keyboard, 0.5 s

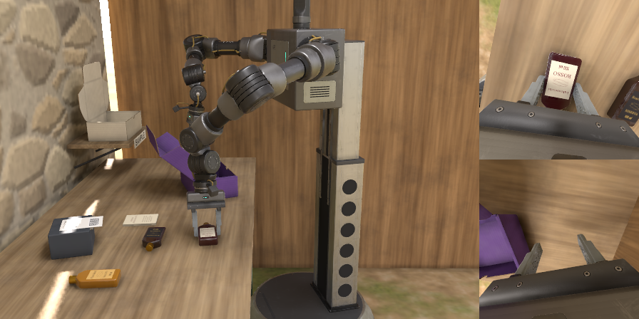R -212 486 1947, -16 99 -6, -33 0 94, 70. L -109 597 1281, 2 98 -21, -99 0 -12, 56. Base. Camera 617, -1 28 96, 100 2 0

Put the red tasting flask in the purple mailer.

L> d9 r58 w80 e13 x3
